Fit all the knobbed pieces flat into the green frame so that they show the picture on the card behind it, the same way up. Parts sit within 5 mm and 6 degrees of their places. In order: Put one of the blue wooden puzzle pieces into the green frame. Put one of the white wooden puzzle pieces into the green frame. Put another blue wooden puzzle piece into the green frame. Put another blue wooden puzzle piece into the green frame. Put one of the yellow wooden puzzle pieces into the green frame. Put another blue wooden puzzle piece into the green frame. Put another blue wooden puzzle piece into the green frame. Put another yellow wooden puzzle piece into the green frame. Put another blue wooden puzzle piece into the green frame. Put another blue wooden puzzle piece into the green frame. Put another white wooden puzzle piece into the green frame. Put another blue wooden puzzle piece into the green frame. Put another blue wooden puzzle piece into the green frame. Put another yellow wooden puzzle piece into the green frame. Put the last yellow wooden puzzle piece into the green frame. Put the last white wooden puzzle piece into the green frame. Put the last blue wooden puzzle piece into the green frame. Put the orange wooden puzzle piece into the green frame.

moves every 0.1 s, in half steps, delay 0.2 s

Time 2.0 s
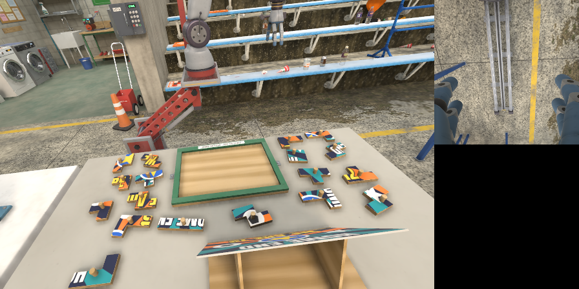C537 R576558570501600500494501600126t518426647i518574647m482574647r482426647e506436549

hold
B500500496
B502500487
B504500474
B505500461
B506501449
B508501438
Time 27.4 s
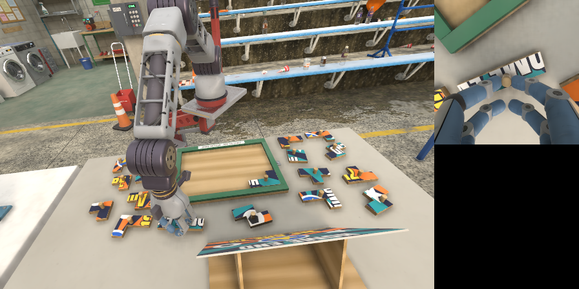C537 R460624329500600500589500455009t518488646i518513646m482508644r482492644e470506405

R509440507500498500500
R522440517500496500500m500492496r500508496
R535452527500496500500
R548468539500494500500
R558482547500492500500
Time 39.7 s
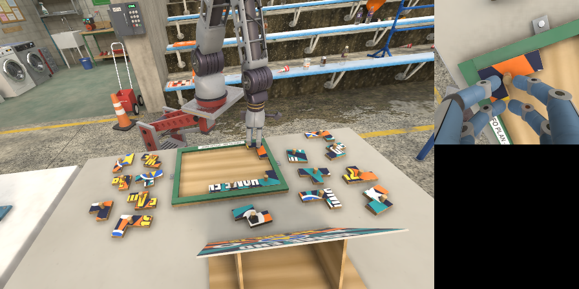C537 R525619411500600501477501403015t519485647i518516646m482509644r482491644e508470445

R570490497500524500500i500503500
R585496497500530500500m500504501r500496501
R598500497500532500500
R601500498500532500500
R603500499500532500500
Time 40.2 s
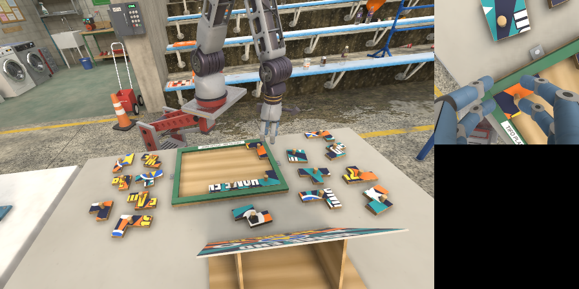C537 R542613411500600500458500409034t519475647i518525646m482524647r482476647e513469450

R603500499502532499500
R604500496499532498500
R604502496499532498500
R604500496500532500500
R604500496500532500500
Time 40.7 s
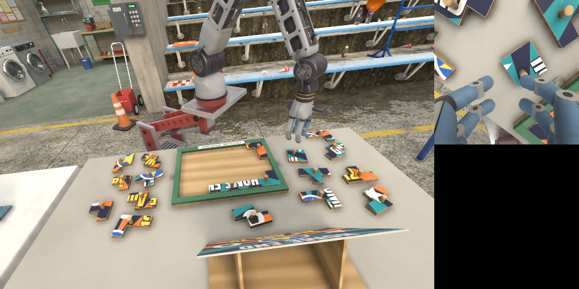C537 R566613410500600500436500423034t519475647i518525646m482525647r482475647e526475450

R600500496500532500500
R592502497500530500500
R575508497499526498500
R558516498499520498500
R539524499
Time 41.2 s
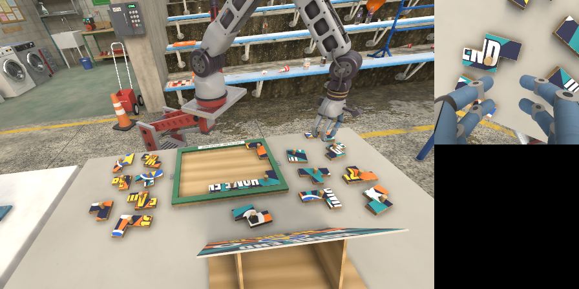C537 R594613409500600500416500446034t519475647i518525646m482525647r482475647e540483450

R525528498500504500500
R512518497
R504508498
hold
hold
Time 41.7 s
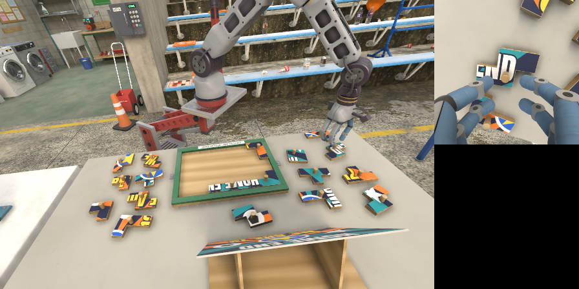C537 R601618408500600500412500452034t519475647i518525646m482525647r482475647e547490449

R500516504t500502500i500499500m500498500r500502500
R500530506t500505500i500495500m500494500r500506500
R500530506t500508500i500492500m500491500r500509500
R499518503t500510500i500490500m500489500r500511500
R500508500t500505500i500490500m500494500r500506500
R500506500t500505500i500495500m500494500r500506500
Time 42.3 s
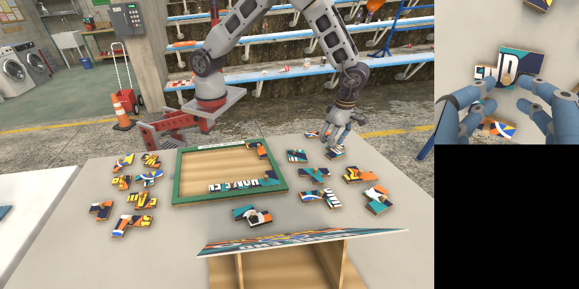C537 R601622409500600500412500452028t519479647i518523646m482522647r482478647e548492448

R500502500t500501500m500499500r500501500
Rt500505498i500495497m500493497r500507497
Rt500508496i500488494m500488494r500512494
Rt500511495i500484493m500485493r500515493
Ri500485494
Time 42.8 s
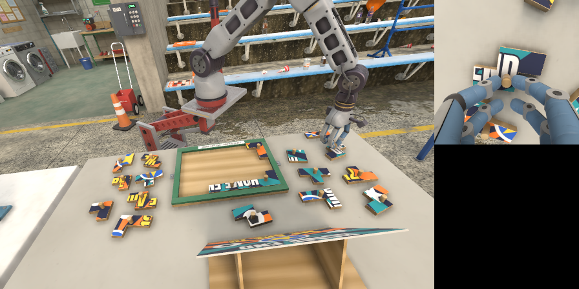C537 R601624409500600500412500452011t519487647i518514647m482512647r482488647e549493448

R500498500
R500486500
R498472501
R495452498
R487440495
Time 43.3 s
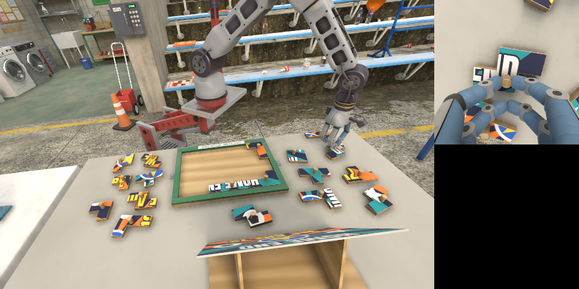C537 R601623409500600500412500452008t519488646i518512646m482506644r482494644e548492448

R470442491500502500500
R451454486500504500500
R429470479500504500500
R414482475500504500500
R404492472500506500500
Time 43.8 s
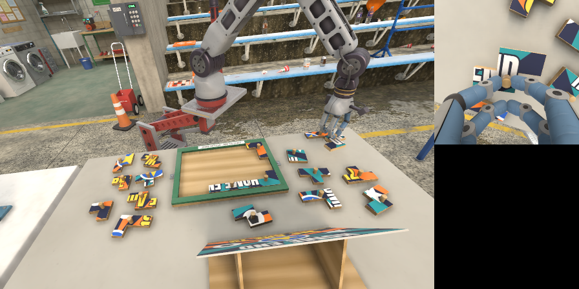C537 R595610408500600500412500453008t519488646i518512646m482506644r482494644e540484450

R399498470498506501500
R397500471498506501500
R396500469
R396500469500506500500
R397500471498506501500
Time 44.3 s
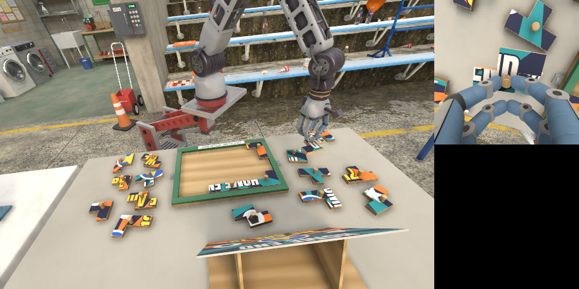C537 R574608401501600499410500456008t519488646i518512646m482506644r482494644e527476448

R397500471498506501500
R397500471498504501500
R396500469500504500500
R397500471500506500500
R396500469498506501500
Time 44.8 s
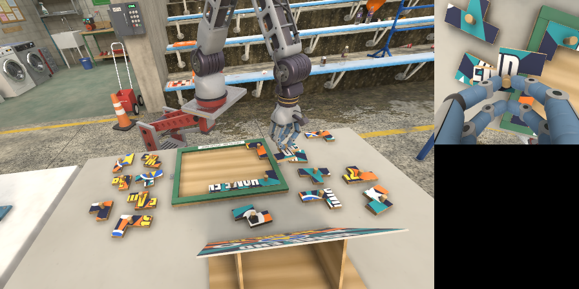C537 R544608393501600498408500461008t519488646i518512646m482506644r482494644e513472445

R399500470498506501500
R397500471498504501500
R397500471498504501500
R396500469498506501500
R398500468
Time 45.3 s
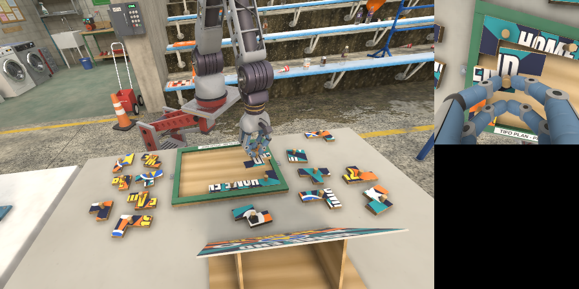C537 R518608386502600498406501465008t519488646i518512646m482506644r482494644e499470441

R398500468500506500500
R399500470498506501500
R404502472498506501500
R411502474498504501500
R426506478500504500500
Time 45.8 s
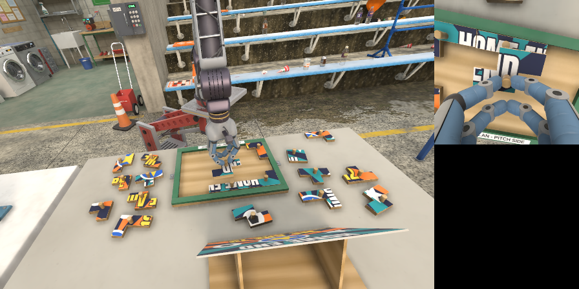C537 R491608378502600497405501470008t519488646i518512646m482506644r482494644e486471437

R442510485
R463518489
R477524492499502503500
R490530496
R496530500
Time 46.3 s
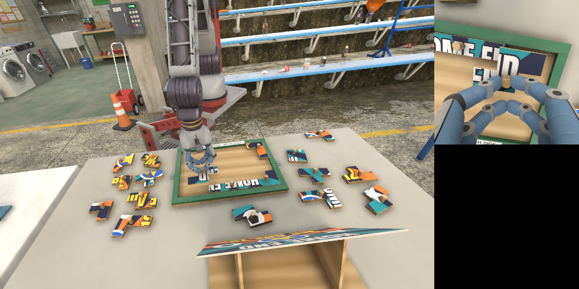C537 R474610373502600497404501472008t519488646i518512646m482506644r482494644e477474433

R500520500
R500508500
R500502500
hold
hold
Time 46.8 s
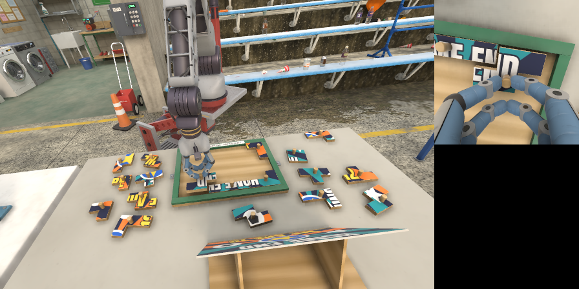C537 R473616373501600496404500473008t519488646i518512646m482506644r482494644e476477430

R502506499499500498500
R503512501498502496500
R503518501
R501518502
R500516500
